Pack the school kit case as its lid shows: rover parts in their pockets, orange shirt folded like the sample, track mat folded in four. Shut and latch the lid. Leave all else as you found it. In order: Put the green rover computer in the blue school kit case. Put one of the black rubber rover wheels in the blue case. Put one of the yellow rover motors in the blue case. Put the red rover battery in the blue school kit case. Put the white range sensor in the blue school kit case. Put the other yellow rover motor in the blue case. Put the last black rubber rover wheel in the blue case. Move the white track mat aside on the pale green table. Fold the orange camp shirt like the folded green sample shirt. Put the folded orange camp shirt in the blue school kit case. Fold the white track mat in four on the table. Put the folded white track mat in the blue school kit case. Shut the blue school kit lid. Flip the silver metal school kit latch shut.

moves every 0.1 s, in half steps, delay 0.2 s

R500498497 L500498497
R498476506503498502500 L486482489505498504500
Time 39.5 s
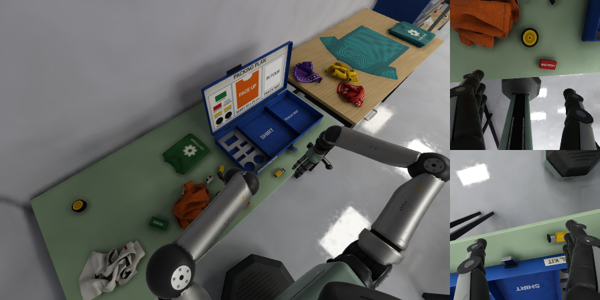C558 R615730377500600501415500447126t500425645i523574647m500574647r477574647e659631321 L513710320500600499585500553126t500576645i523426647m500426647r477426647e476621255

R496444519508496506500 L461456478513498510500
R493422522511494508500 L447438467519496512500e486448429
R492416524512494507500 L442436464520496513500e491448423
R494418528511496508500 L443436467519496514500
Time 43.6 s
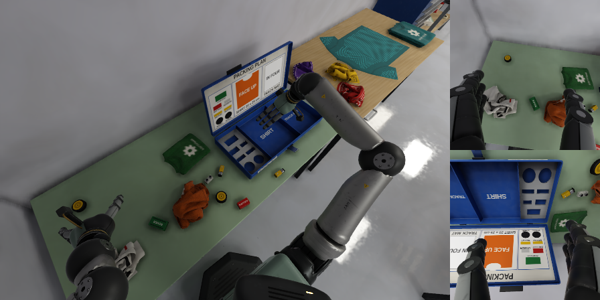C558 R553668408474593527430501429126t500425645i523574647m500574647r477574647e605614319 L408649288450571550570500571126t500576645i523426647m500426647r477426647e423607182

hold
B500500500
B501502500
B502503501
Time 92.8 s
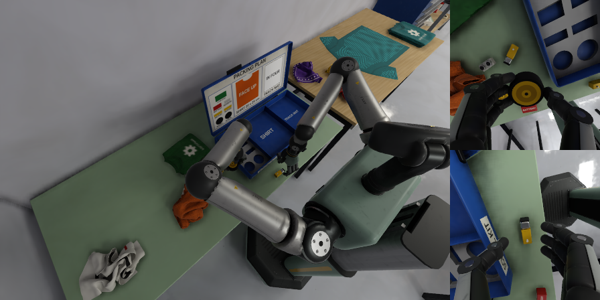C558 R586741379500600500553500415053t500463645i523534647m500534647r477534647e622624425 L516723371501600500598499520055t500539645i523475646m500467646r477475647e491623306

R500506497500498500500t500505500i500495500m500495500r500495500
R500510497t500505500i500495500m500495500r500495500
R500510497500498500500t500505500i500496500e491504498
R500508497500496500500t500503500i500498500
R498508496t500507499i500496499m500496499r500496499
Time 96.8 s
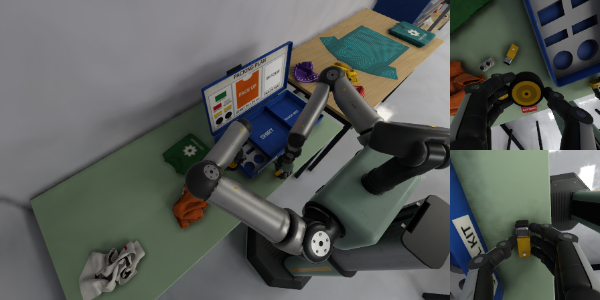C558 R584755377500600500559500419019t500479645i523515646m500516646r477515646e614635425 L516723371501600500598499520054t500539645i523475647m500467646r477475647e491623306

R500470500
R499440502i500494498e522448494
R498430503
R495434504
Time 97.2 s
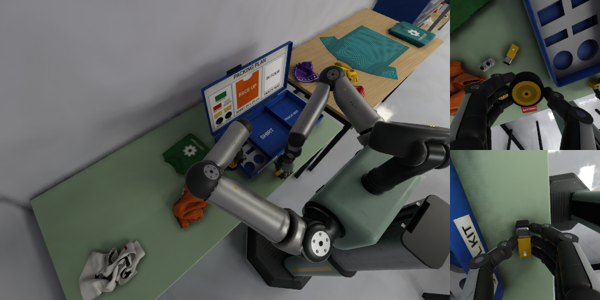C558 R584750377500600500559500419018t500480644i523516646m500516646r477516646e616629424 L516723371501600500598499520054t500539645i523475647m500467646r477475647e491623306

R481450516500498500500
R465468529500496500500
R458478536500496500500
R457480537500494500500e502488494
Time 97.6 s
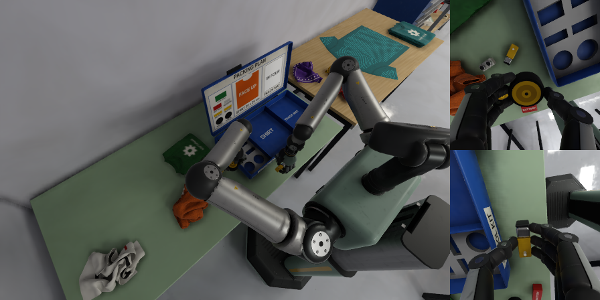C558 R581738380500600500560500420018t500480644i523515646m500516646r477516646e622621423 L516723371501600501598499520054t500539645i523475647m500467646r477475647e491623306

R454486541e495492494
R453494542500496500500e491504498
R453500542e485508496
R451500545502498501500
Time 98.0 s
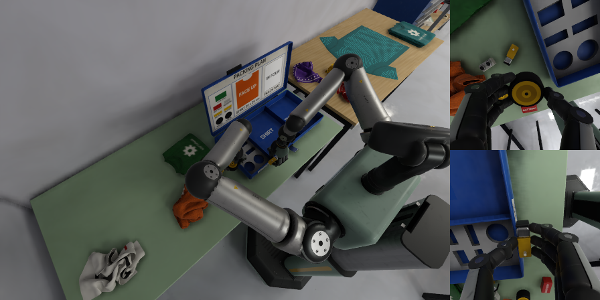C558 R570734389500600500562500422018t500480644i523515646m500516646r477516646e621620422 L516723371501600501598499520054t500539645i523475647m500467646r477475647e491622306

R449498544502496501500
R450498543
R453500542502496501500
R452504544
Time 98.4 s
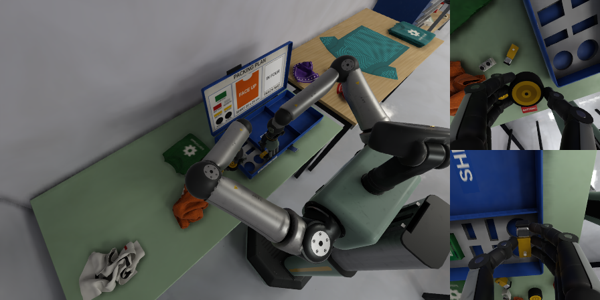C558 R559734399500600500564500423018t500480644i523515646m500516646r477516646e617621421 L516723371501600500598499520054t500539645i523475647m500467646r477475647e491623306

R448518546
R452530544e460530487
R472524527e473522492
R493506510e490508497
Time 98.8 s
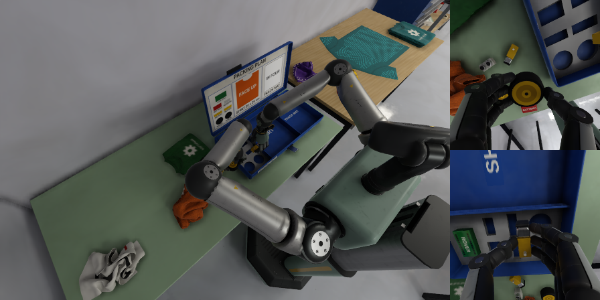C558 R548737410500600500565500424018t500480644i523515646m500516646r477516646e610626419 L516723371501600501598499520054t500539645i523475647m500467646r477475647e491623306

R503498500
hold
hold
hold
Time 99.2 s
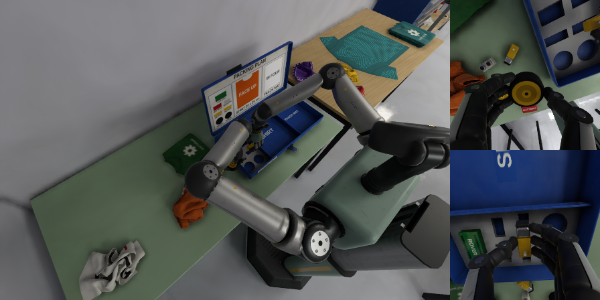C558 R545740412500600501566500424018t500480644i523515646m500516646r477516646e609627418 L516723371501600501598499520054t500539645i523475647m500467646r477475647e491622306

R500502500
R501506498
R503508500498498499500
R503508500e498518506
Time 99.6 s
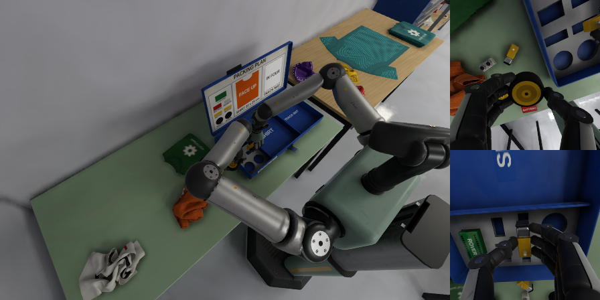C558 R545740412500600501565501424018t500480644i523515646m500516646r477516646e609627419 L516723371501600500598499520054t500539645i523475647m500467646r477475647e491622306

R503508500
R503510500
R503510500
R501510498
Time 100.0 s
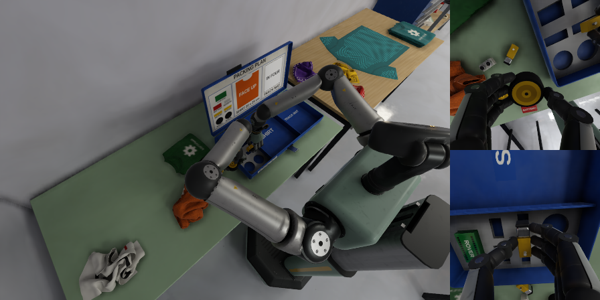C558 R545742412500600500566500425018t500480644i523515646m500516646r477516646e608630419 L516723371501600500598499520054t500539645i523475647m500467646r477475647e491622306

R501510498e498520506
R503510500
R503510500
R501508498
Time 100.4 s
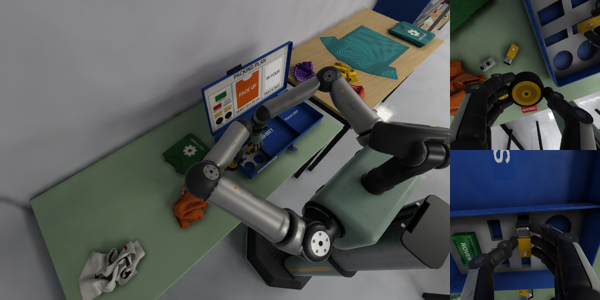C558 R545745412500600500566500425018t500480644i523515646m500516646r477516646e608633420 L516723371501600501598499520054t500539645i523475647m500467646r477475647e491622306

R501508498 Li500508498m500506500r500508498
R503510500
R503510500
hold
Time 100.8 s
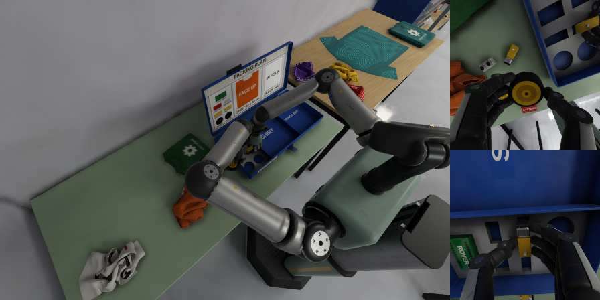C558 R545747412500600500566500425018t500480644i523515646m500516646r477516646e608635420 L516723371501600501598499520055t500539645i523475647m500467646r477475647e491622306

hold
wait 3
R503500500
R504502498
R504504498
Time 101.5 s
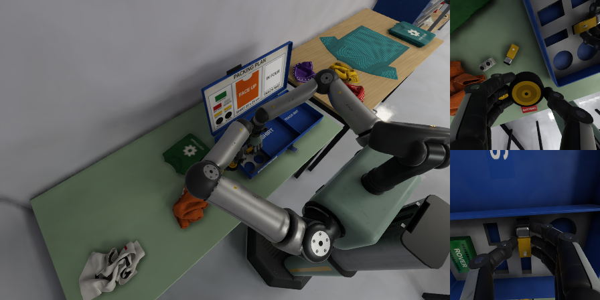C558 R545749412500600500566500425018t500480644i523515646m500516646r477516646e607635421 L516723371501600501598499520055t500539645i523475647m500467647r477475647e491622306

R503506500
R503506500
R501506498
R501506498
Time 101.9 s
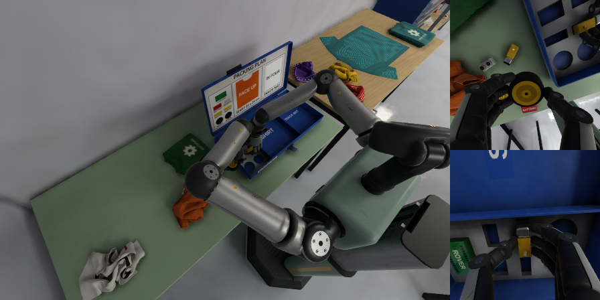C558 R545750412500600500566500425018t500480644i523515646m500516646r477516646e607636421 L516723371501600501598499520055t500539645i523475647m500467647r477475647e491622306

R503506500
R503506500
R503506500
R501506498
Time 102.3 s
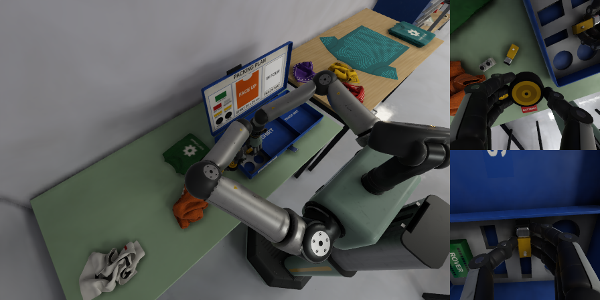C558 R545752412500600500566500425018t500480644i523515646m500516646r477516646e607637421 L516723371501600501598499520055t500539645i523475647m500467647r477475647e491622306

R503498500
hold
R501498498
hold
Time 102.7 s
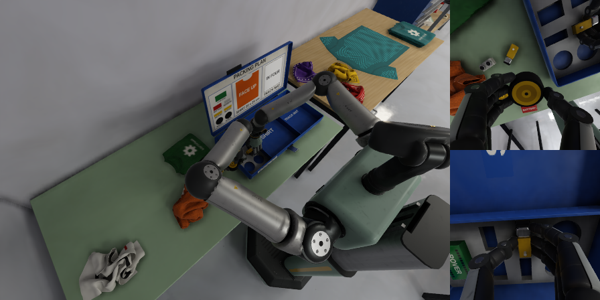C558 R546752413500600500566500425018t500480644i523516646m500516646r477516646e607638421 L516723371501600501598499520055t500539645i523475647m500467647r477475647e491622306

hold
hold
Rt500509497i500495498
Rt500504499i500498499m500498499r500498499
Rt500499500i500501500m500501500r500501500
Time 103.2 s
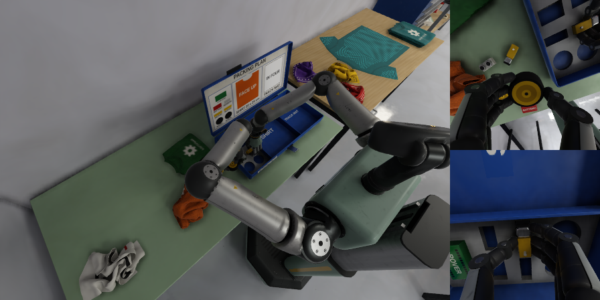C558 R545752412500600500566500425018t500480644i523516646m500516646r477516646e607638421 L516723371501600500598499520055t500539645i523475647m500467647r477475647e491622306

hold
Rt500499500m500501500r500501500
Rt500499500i500501500m500501500r500501500
Rt500498500i500502500m500502500r500502500
Rt500494500i500506500m500506500r500506500
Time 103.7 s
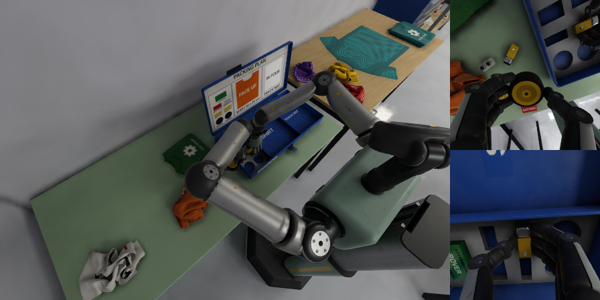C558 R545752412500600500566500425021t500479645i523517647m500517646r477517647e607638421 L516723371501600501598499520055t500539645i523475647m500467647r477475647e491622306

Rt500492500i500507500m500507500r500507500
Rt500494500i500506500
Rt500497500
Rt500500501
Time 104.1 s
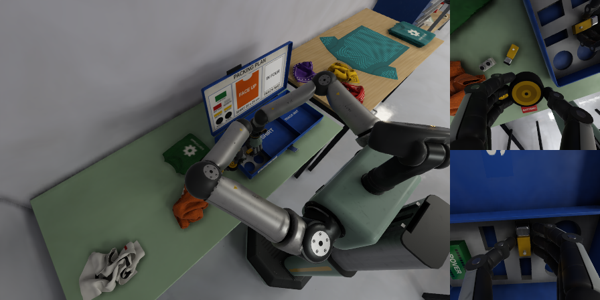C558 R545752412500600500566500425030t500474645i523522647m500522646r477522647e607638421 L516723371501600501598499520055t500539645i523475647m500467647r477475647e491622306

Rt500501500
hold
Rt500502500
R503476500
R504446501t500501500
R504428501
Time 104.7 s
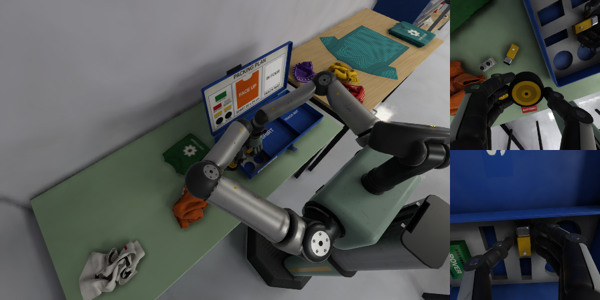C558 R546752412500600500566500425035t500473645i523525647m500525647r477525647e607636421 L516723371501600500598499520055t500539645i523475647m500467647r477475647e491622306

R504424501
R504446501
R501478498
hold
